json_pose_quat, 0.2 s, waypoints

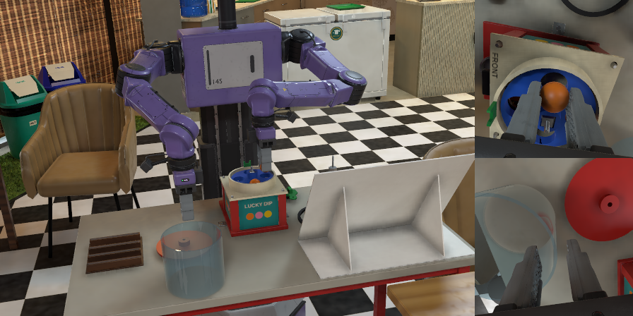R 664 -239 159, 0 0 -100, -100 1 0, 30. L 462 12 177, 0 0 -100, 100 -1 0, 29. Base. Camera 1896 -327 770, -92 17 -36, 20 98 -5
{"right": {"position": [0.664, -0.239, 0.159], "rotation": [0.002, -0.703, 0.712, -0.001], "gripper": 0.030}, "left": {"position": [0.462, 0.012, 0.177], "rotation": [0.001, -0.711, -0.703, 0.001], "gripper": 0.029}, "base": [0.000, 0.000, 0.000]}

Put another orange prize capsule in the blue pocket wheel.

{"left": {"position": [0.462, 0.013, 0.156], "rotation": [0.001, -0.708, -0.706, -0.002], "gripper": 0.000}}
